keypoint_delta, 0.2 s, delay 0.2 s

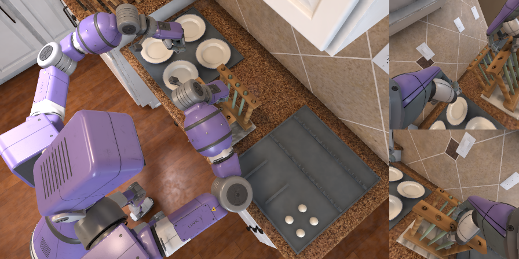R 26 843 403, 0 100 1, 80 -1 60, 26, tips 16 27 124, 24 68 125, 7 68 125, -11 43 56. L -94 815 598, 19 98 4, -96 19 -21, 0, tips 35 -65 102, 21 -42 63, 6 -40 64, -10 -38 59. Base. Camera 1118, -5 94 33, 100 5 0

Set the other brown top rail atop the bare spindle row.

R500519500512501507488501490t501510498i499495499m500495498r500500500 L500500500t500499500i500500500m499501501r500500501
